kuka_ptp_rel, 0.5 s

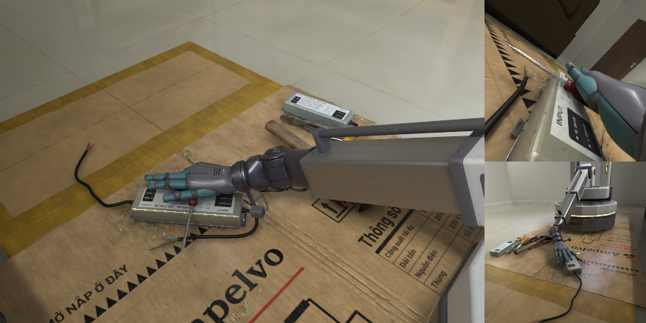R joints 1 57 231 95 -36 -114, 794 122 10, 39 31 -87, 68 54 50, 25, tips 56 105 71, 27 140 92, 4 150 97, -13 110 118, -33 92 103. Torso joints 10. Camera 325 434 655, 51 -53 -68, -72 -69 0

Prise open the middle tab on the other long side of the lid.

GRIP(24.8)
SET_thumb({thumb_x -0.6, thumb_y 0.5, thumb_z -0.7})
SET_ring({ring_x -0.9, ring_y -37.0, ring_z 6.8})
SET_little({little_x -1.9, little_y -29.3, little_z 3.0})
